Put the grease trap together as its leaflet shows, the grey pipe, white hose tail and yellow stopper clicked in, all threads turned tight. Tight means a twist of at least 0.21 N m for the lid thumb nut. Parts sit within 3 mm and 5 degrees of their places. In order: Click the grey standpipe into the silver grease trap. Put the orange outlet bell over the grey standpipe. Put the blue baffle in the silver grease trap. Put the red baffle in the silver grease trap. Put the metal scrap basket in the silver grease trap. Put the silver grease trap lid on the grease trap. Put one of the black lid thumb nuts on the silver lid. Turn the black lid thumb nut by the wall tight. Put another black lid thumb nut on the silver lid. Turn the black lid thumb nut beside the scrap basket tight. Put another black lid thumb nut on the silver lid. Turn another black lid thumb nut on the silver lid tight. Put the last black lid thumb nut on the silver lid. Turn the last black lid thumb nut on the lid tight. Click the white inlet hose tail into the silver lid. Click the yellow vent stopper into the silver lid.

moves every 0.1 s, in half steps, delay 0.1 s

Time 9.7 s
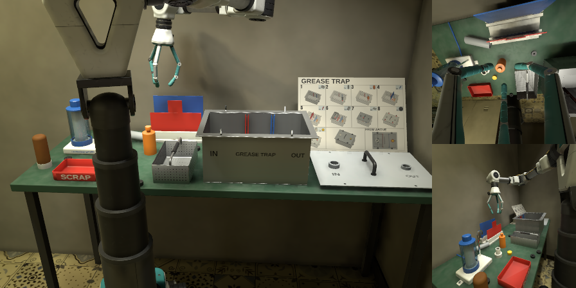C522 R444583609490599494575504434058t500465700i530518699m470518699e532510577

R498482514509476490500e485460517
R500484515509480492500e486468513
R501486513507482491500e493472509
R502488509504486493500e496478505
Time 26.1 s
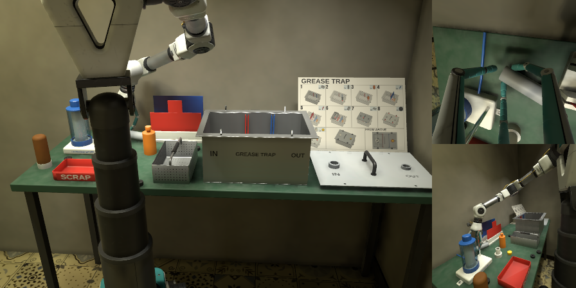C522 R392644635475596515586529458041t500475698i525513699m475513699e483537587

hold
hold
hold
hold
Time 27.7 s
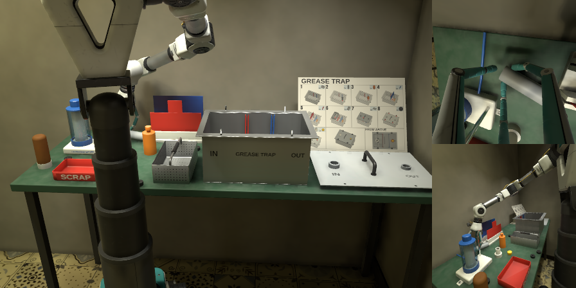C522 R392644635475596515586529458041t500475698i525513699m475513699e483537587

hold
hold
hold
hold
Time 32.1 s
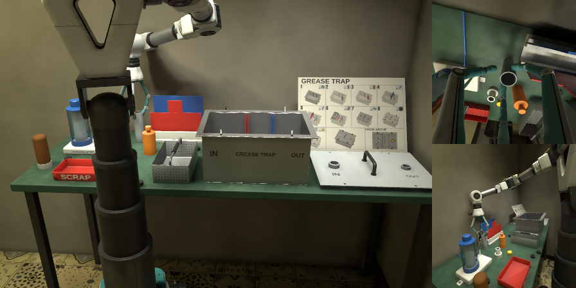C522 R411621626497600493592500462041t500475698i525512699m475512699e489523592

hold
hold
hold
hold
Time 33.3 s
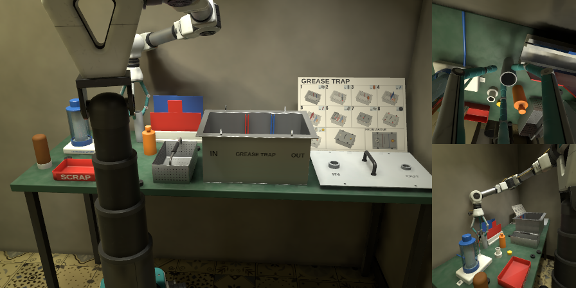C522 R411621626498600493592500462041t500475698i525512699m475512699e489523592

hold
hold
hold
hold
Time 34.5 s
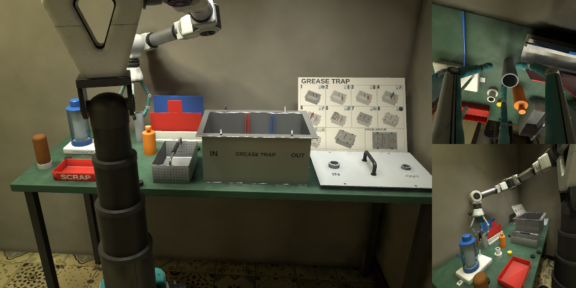C522 R411622626497600493592500462061t500463700i532519699m468518699e489523592

R506496493504500499500t500502500i498498500m503499500
R514496487509500496500t500508498i490494498m510495498
R519494485511500497500t500503499i496498499m504498499
R519494485509500496500t500498500i502501500m498501500
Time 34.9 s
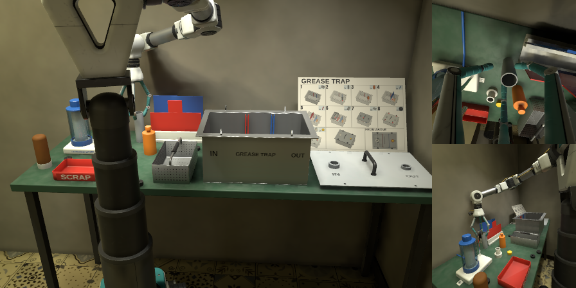C522 R412622626498600495592500462053t500466699i529516699m472516699e490522592

R513494489507500498500t500496501i505503501m495503501
hold
hold
R499498498t500502500i498499500m502499500
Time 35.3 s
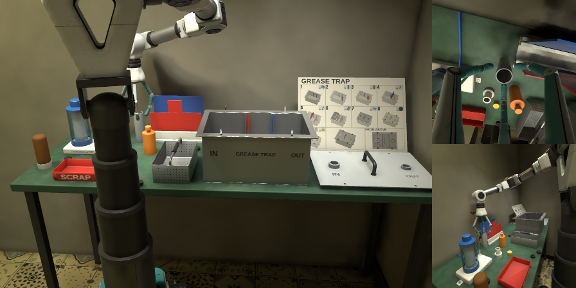C522 R415621624499600500592501462057t500465699i530517699m470518699e494521592

Rt500508500i493496500m507496500
Rt500511500i490494500m510494500
Rt500511500i490494500m510494500
Rt500502500i498499500m502499500
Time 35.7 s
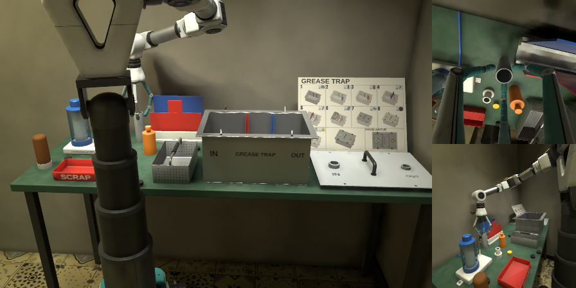C522 R415621624500600500592500462042t500473699i524514699m476514699e494521592

Rt500507498i490494497m510494497
Rt500515495i480488493m520489493
Rt500519493i474485490m525486490
Rt500518494i475486490
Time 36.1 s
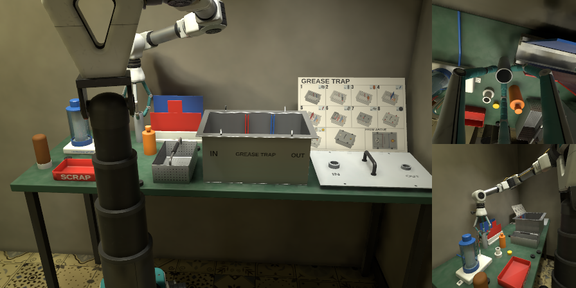C522 R415621624500600500592500462034t500477699i521512699m479512699e494521592

hold
hold
R499482498i475486490
R499464498e505478505
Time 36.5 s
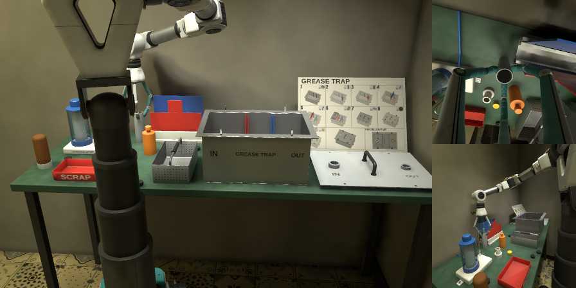C522 R415621624500600500592500462033t500478698i521512699m480512699e494521592

R499444498
R499430498
R499412498
R499396498
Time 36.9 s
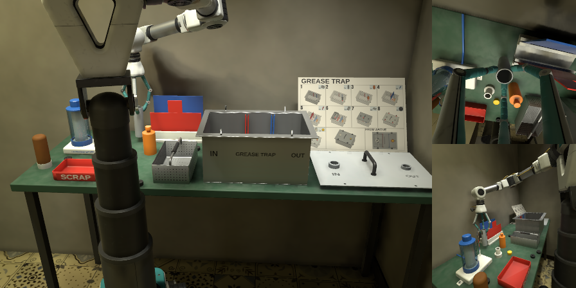C522 R415614624500600500592501462033t500478698i521512699m480512699e495517593

R499384498
R502380494499500498500
R515390483
R535410471
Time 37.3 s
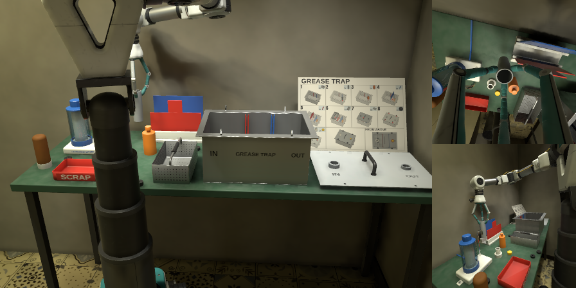C522 R415595624499600501592501462033t500478698i521512699m480512699e498508594

R558442456t500516495i474487490m525486490
R568470451
R561490455
R545498465
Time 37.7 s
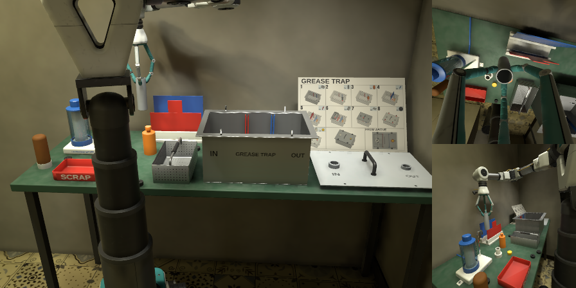C522 R423583618500600500592500462033t500478698i520512699m479512699e508502592

R524498480
hold
hold
R497498497
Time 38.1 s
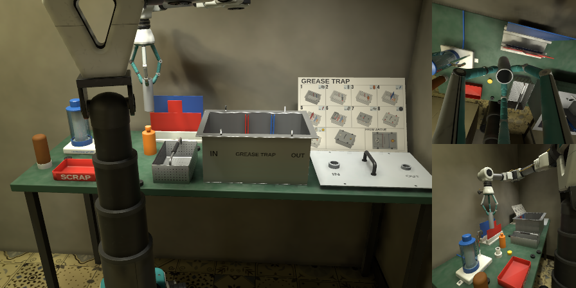C522 R430583614500600500592500462033t500478698i520512699m479512699e514502589

hold
hold
hold
B497499500
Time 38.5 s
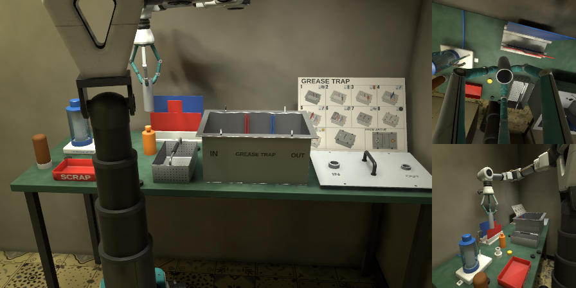C522 R429583614500600500592500462033t500478698i520512699m479512699e514502589

B486497500
B472493500
Rt500515496m526487490 B458490500
R505494491 B448487501
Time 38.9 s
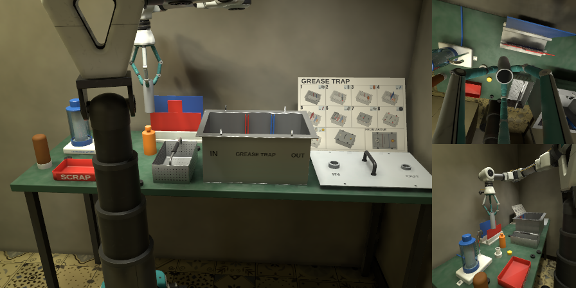C522 R431584610501600499592499462033t500478698i520512699m479512699e516502584

B442486501
B441485500
B445487500
B453489500
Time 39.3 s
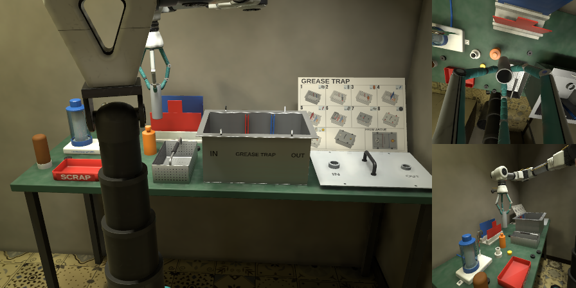C522 R443583588500600500592500462033t500478698i520512699m480512699e527502563

B465492500
B479495500
hold
hold
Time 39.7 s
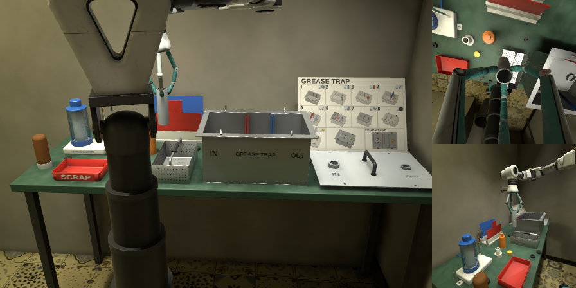C522 R450583573500600500592500462033t500478698i520512699m480512699e533502549

hold
hold
hold
hold
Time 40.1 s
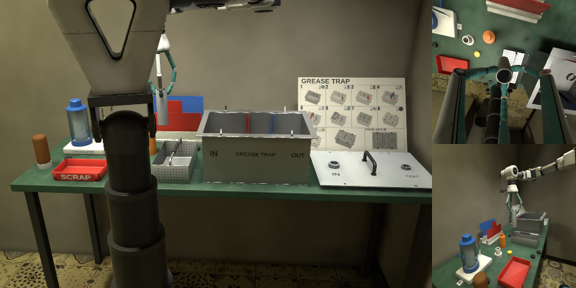C522 R449583574501600500592499462033t500478698i520512699m480512699e533502549

hold
hold
hold
R499480496
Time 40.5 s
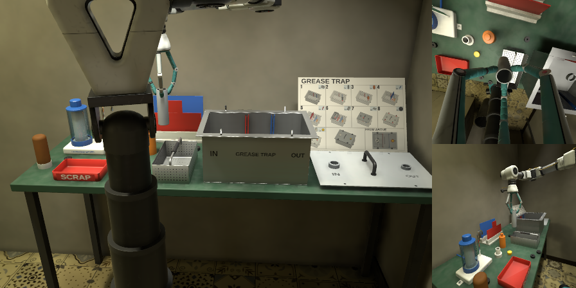C522 R449583574500600500592500462033t500478698i520512699m480512699e534502549

R503458497
R514428496500498500500
R532412490
R565418485500494500500
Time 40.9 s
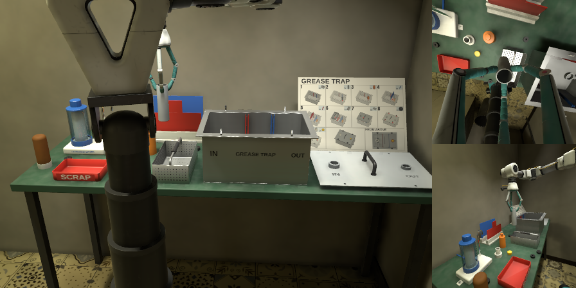C522 R450578574500600500593500462033t500478698i520512699m480512699e535500549

R595436479500492500500i473487489m527488490
R619462476500490500500
R628480474500488500500
R630492475498488499500
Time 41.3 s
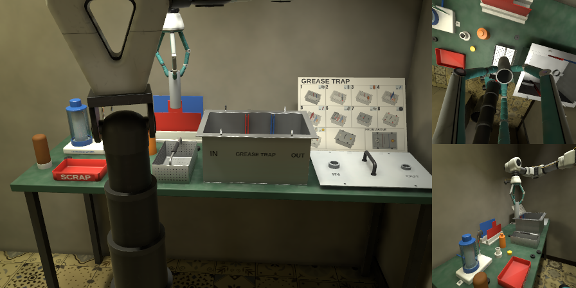C522 R464566571500600500594500466033t500478698i520512699m480512699e548495541

R630498473499488498500
R630498473499488498500
R630498473501488498500
R630496473500488500500
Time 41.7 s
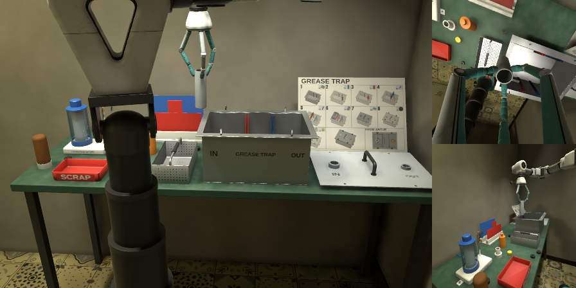C522 R487566567500600500596500473033t500478698i520512699m480512699e566495526

R630498473500488500500
R630498473498488499500
R630498475499488498500
R630498475501488498500
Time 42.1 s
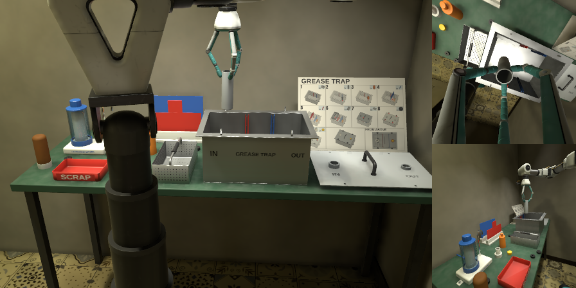C522 R510566562499600500598501480033t500478698i520512699m480512699e580494507

R630500475501488498500
R630508473500488500500
R628518474500490500500e532494397
R622538474501490498500e524496407
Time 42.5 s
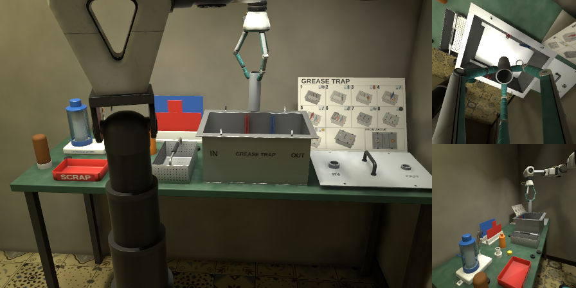C522 R536567557500600500599500488033t500478698i520512699m480512699e589492483

R610556477501490498500e518500424
R595578479501492498500e510500443
R578596483500494500500
R556612487500494500500
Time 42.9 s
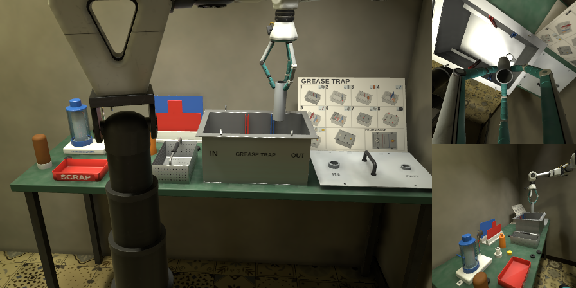C522 R553576554500600500600500493033t500478698i520512699m480512699e591492474

R538620492
R520618495
R507610496
R501588496t500514496i472488489m527487489
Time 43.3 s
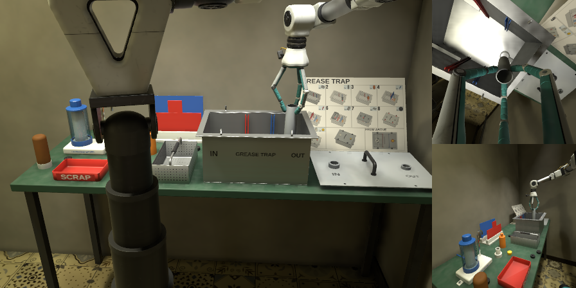C522 R562599552500600499600500496033t500478698i520512699m480512699e591493476

R499564496
R499534496
hold
R497500497
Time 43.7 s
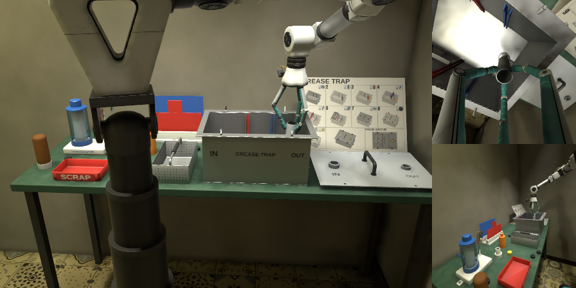C522 R562609552500600500600500496033t500478698i520512699m480512699e590494479

hold
hold
R496506499501500498500t500525492i460480481m539480481
R494514498t500533488i451475473m548475474
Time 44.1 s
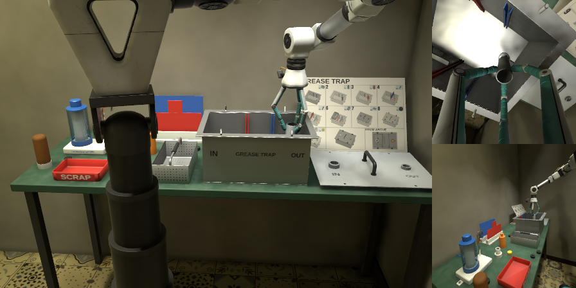C522 R562610552500600500600500496033t500478698i520512699m480512699e590494479

R494522498501500496500t500534487i451474472m549474473
R496524499i450474472m549474472
R496524499
R496524499
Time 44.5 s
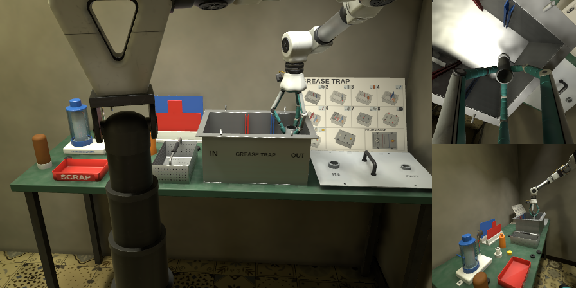C522 R562614552501600500600499496032t500479698i520512699m480512698e590495482

R499522498
R499518498
R499510498
R497504497
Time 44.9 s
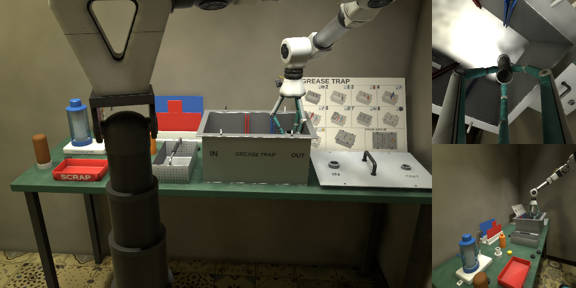C522 R562618552502600500600498496032t500479698i520512699m480512698e589495483

hold
hold
hold
R499502498
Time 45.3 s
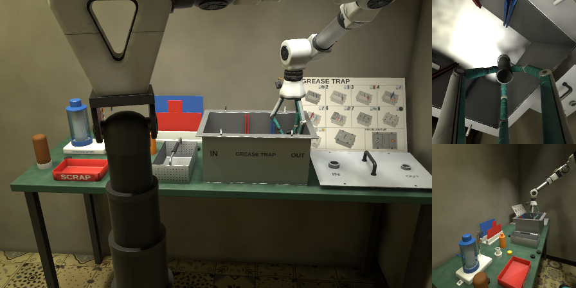C522 R562619552502600500600498496032t500479698i520512699m480512698e589495484

R499510498
R499516498
R499516498t500533488m550475473
R499520496
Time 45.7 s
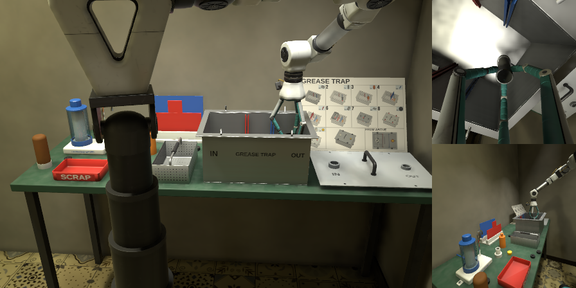C522 R561620553501600501600499496032t500479698i520512698m480512698e589496485

R499524496
Rt500536485i453472475m546473475
hold
hold
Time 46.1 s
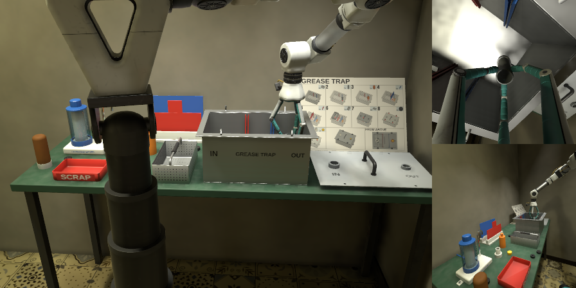C522 R561621553502600501600498495032t500479697i520512698m480512698e589496485

R501520496
hold
hold
R501510496
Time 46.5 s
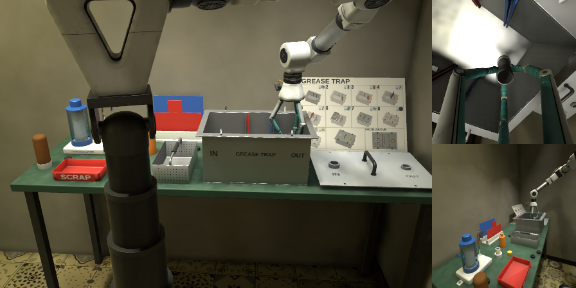C522 R561621553502600501600498495032t500480697i520512698m480512698e589496485

R501500496
R501492498
R501486498
R499486498
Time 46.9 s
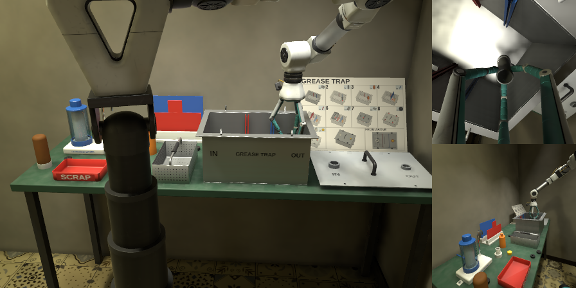C522 R561620552502600501600498496032t500479697i520512698m480512698e589496485

R499486498
hold
hold
Rt500519494i475485490m525486491
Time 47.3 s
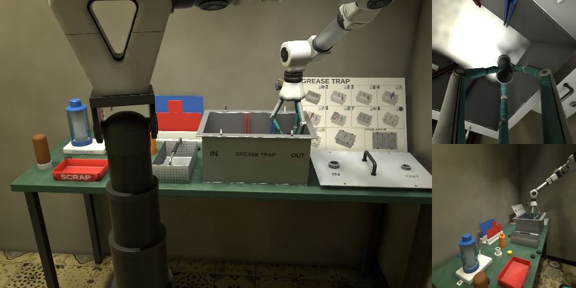C522 R562620552502600500600498496032t500479697i520512699m480512698e589496484

Rt500500499i499500500m500500501
Rt500499500i501500500m499500500
Rt500499500i501501500m499501500
Rt500499500i501501500m500501499
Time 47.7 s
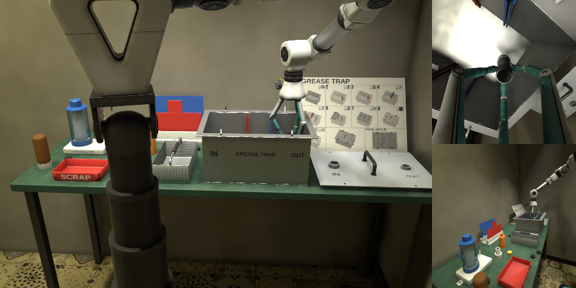C522 R562619553502600501600498496037t500476698i521513699m477513700e589495484

Rt500499500i502501500m499501499
Rt500492501i507504500m494504500
Rt500491501
Rt500493501
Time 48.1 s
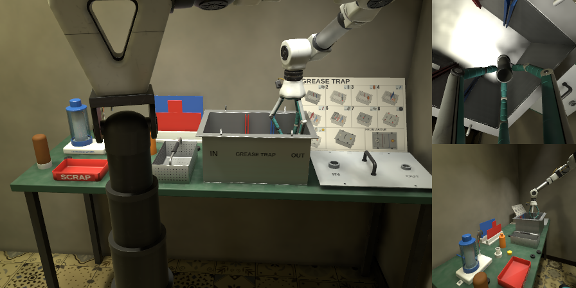C522 R562619553502600501600498496043t500473698i525514699m475514699e589495484

R499496498i502501500
R499480498
R499458498
R497428497m499500500
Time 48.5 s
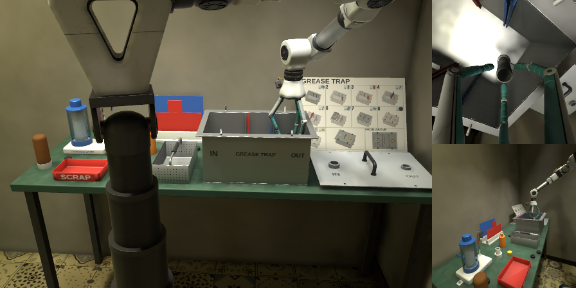C522 R562618553502600500600498496055t500466699i529517699m471517699e589495484

R495406496t500502500i498499500m502499500
R490392499t500504500i496497500m504498500
R476394504
R439424516t500504500i496498500m503498500
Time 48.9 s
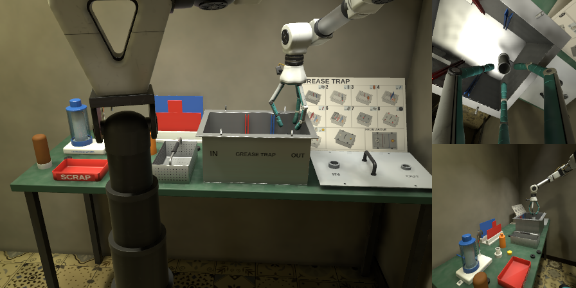C522 R561604553502600501600498496051t500469699i528516699m473516699e590492477

R401458528t500509498i489494497m511493497
R373486537t500501500i499499500m501499500
R364496538t500507499i490494498m509495498
R365498536t500497502i504502502m496503502e466522603
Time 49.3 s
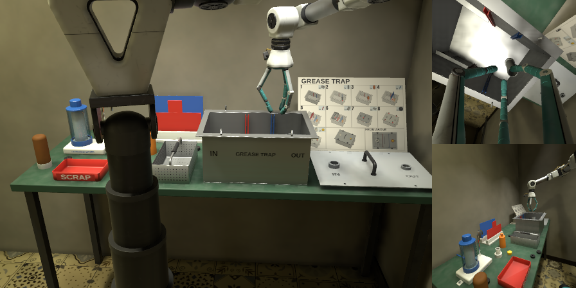C522 R548595557502600501600498496033t500476698i519511698m481511698e589493484

R365498536t500497501e460518605
R365498536499500502500m494503502e451514607
R365498536e445512605
R365496536i501501500
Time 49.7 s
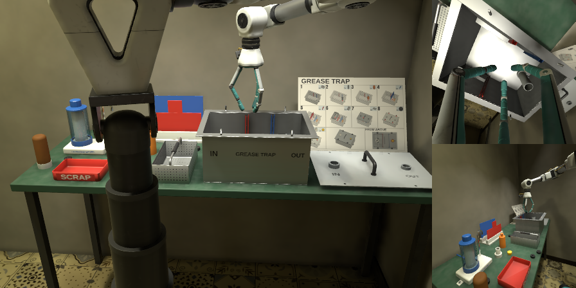C522 R522595565501600500600499496041t500473699i523513700m477514700e580498507

R365496536
R365496536
R365498536
R365498536
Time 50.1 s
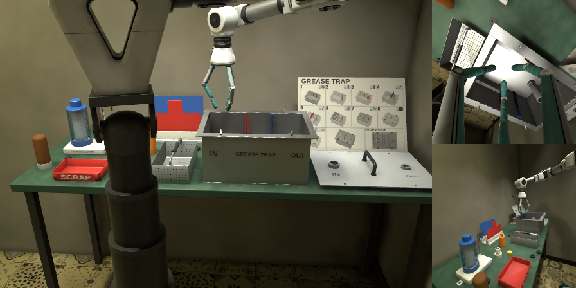C522 R502595571501600500600499496042t500472699i524514700m476514700e570500521

R365498536e405508585
R365496536
R365496536
R365496536
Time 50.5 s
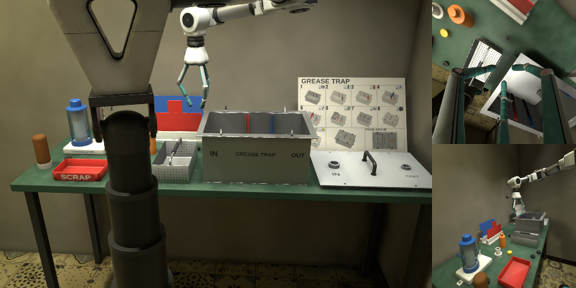C522 R476595579501600499600499496042t500472699i524514700m476514700e549502541

R365498536501500502500
R367498537
R367500535
R372510534
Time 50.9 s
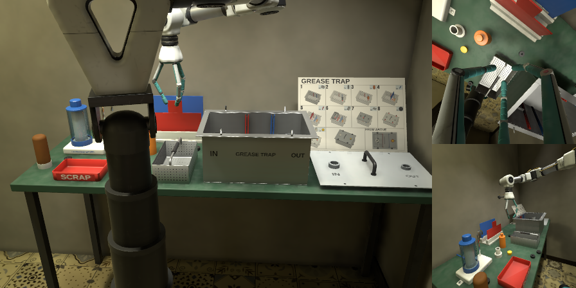C522 R455595586501600499600499496042t500472699i524514700m476514700e533504549

R381524532
R406546525
R435564515
R467568505
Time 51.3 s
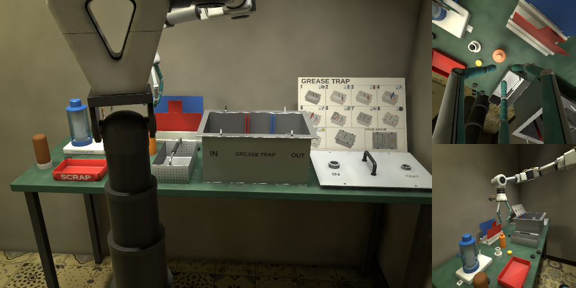C522 R435599592500600499600499496042t500472699i524514700m476514700e513507555

R487556502
R496534499
hold
hold
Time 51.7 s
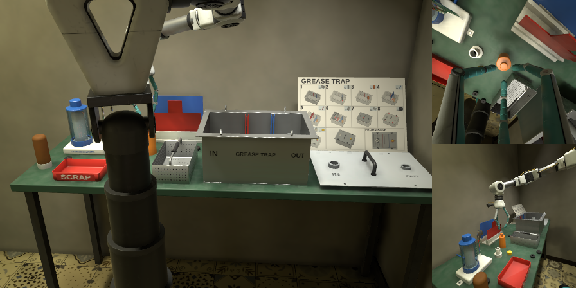C522 R431609593500600500600500496042t500472699i524514700m476514700e507513554

hold
hold
R499498498
R499502498
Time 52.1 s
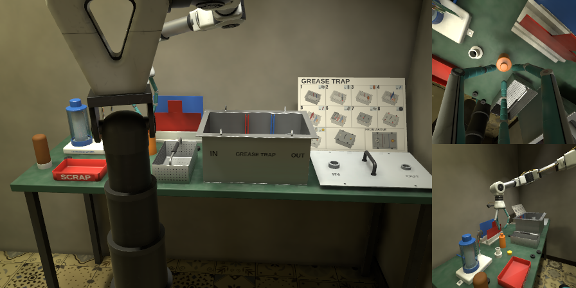C522 R431610593500600500600500496042t500472699i524514700m476514700e507513554

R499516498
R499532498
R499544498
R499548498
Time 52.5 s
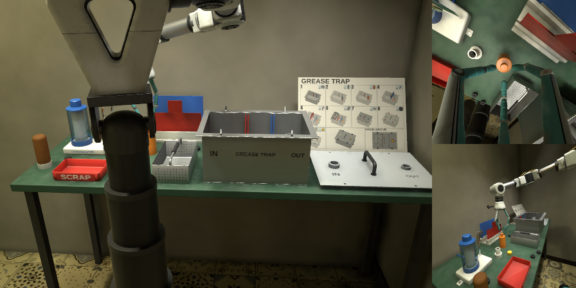C522 R431612593500600500600500496042t500472699i524514700m476514700e507515554

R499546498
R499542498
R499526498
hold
